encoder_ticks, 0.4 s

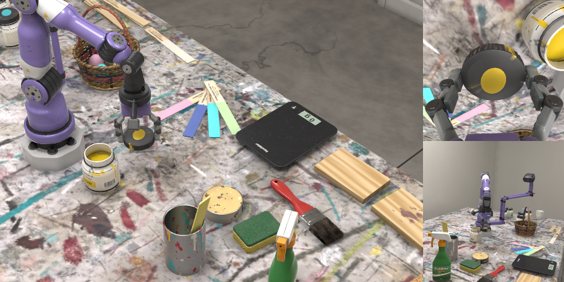R joints 17 -3 126 0 57 -115, 227 -68 116, 0 0 -100, -99 -15 0, 69. Camera 461 -1284 1173, -4 75 -66, 100 6 0
2243,2017,3477,2042,2697,738,69

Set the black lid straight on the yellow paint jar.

2401,1840,3552,2050,2802,310,60
